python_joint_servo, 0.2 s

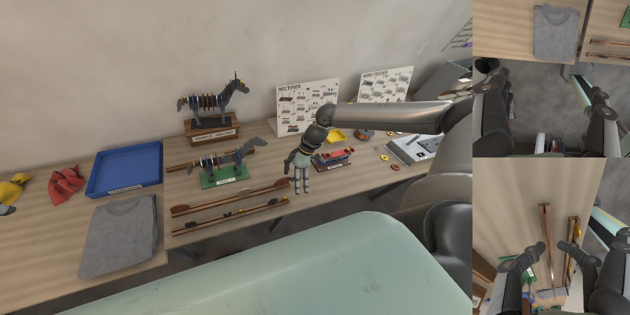R joints 95 69 -122 105 -60 11 -55, 416 -356 119, -12 26 -96, -99 -1 12, 18, tips 0 -18 145, 23 101 131, 0 17 146, -23 101 131. L joints 14 135 -4 125 -72 42 -146, 340 444 461, 0 0 -100, 0 -100 0, 126, tips 0 76 145, 23 -74 147, 0 -74 147, -23 -74 147. Torso joints 887. Base. Head -16 53. Camera 125 -21 755, 57 -17 -80, -28 -96 0
right.servo_j([1.662, 1.196, -2.129, 1.832, -1.051, 0.192, -0.958])
right.gripper.move(0.018)
right.move_thumb(0.000, -0.018, 0.145)
right.move_index(0.023, 0.101, 0.131)
right.move_middle(0.000, 0.017, 0.146)
right.move_ring(-0.023, 0.101, 0.131)
left.servo_j([0.247, 2.353, -0.075, 2.177, -1.252, 0.737, -2.544])
left.gripper.move(0.126)
left.move_thumb(0.000, 0.076, 0.145)
left.move_index(0.023, -0.074, 0.147)
left.move_middle(0.000, -0.074, 0.147)
left.move_ring(-0.023, -0.074, 0.147)
torso.move(0.887)
base.move(0.000, 0.000, 0.000)
head.move(-0.281, 0.931)

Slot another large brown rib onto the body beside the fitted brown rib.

right.servo_j([1.662, 1.188, -2.130, 1.829, -1.055, 0.193, -0.957])
right.move_index(0.023, 0.103, 0.129)
right.move_ring(-0.023, 0.103, 0.129)
head.move(-0.279, 0.930)
